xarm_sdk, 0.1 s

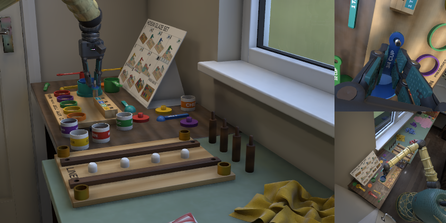R 683 -160 89, 0 1 -100, -99 16 0, 18. Base. Camera 89 -1734 497, 47 83 -30, 87 -50 0
arm.set_servo_cartesian([683.1, -160.1, 89.2, 179.9, 0.3, -99.4])
arm.set_gripper_position(134)
base.move(0.0, 0.0, 0.0)

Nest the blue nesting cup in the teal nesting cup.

arm.set_servo_cartesian([683.4, -159.5, 89.9, 179.9, 0.3, -99.4])
arm.set_gripper_position(250)
